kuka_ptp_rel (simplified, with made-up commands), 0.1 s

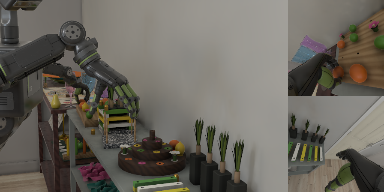R joints 80 87 -54 109 -103 84 -147, 431 -452 319, 0 0 -100, 98 -22 0, 96, tips 15 -12 123, 21 106 124, 4 106 125, -13 107 122, -28 104 102. L joints 111 117 -121 57 85 -30 -13, 128 866 69, -7 22 -97, -69 -71 -12, 34, tips 16 -23 124, 23 -72 125, 6 -73 125, -10 -40 62, -21 -39 56. Torso joints 424. Base. Camera 532 -1556 580, -2 98 -19, 100 2 1

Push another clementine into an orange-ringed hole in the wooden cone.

L: PTP_REL {A1 -0.71, A2 0.01, A3 1.30, A4 0.21, A5 -0.08, A6 -0.71, A7 -0.04}
L: GRIP(19.2)
L: SET_thumb({thumb_x 0.0, thumb_y 1.1, thumb_z 0.1})
L: SET_middle({middle_x -0.5, middle_y -0.5, middle_z 1.1})
L: SET_ring({ring_x 0.1, ring_y 0.1, ring_z -1.5})
L: SET_little({little_x -0.6, little_y 1.0, little_z -0.8})
